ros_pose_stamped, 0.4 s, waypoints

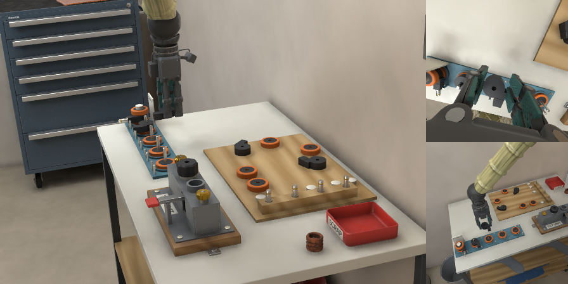R 715 107 103, -1 1 -100, -4 -100 -1, 47. Camera 311 -1546 686, 28 88 -38, 95 -32 -6
pose: {position: {x: 0.7148, y: 0.1069, z: 0.1026}, orientation: {x: -1.000, y: 0.021, z: 0.004, w: 0.003}}
gripper: {position: 0.0466}

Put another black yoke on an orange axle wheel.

pose: {position: {x: 0.6698, y: 0.1072, z: 0.0943}, orientation: {x: -1.000, y: 0.014, z: 0.002, w: 0.002}}
gripper: {position: 0.0368}
